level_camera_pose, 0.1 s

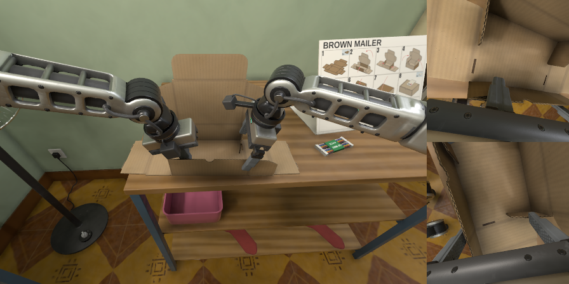R 88 348 366, -20 95 22, 3 -22 98, 110. L -70 355 335, 25 94 25, 97 -26 1, 0. Base. Head 0 42. Camera 411, 0 67 74, 100 0 0
R522587341480595522503478598110 L483589334525594525597474501000 B500500500 E500500

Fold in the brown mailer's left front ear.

R522591341481597516504484599110 L481589334524593528597474501000
